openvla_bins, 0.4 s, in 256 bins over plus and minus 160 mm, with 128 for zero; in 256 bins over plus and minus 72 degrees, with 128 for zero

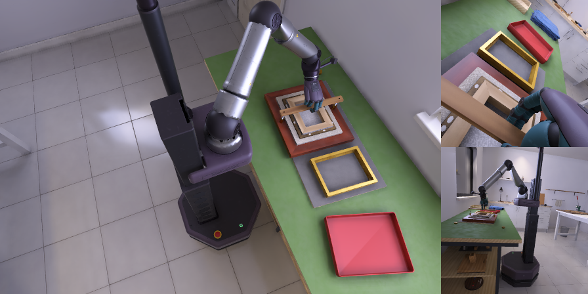R 415 -190 1241, 4 44 90, 24 86 -44, 23, tips 15 27 124, 23 65 125, 6 65 126, -10 43 56, -22 42 51. Base. Camera 1989, -4 -44 -90

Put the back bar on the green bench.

125 116 122 128 128 128 22 128 128 128 128 128 128 128 128 128 128 128 128 128 128 128 128 128 128
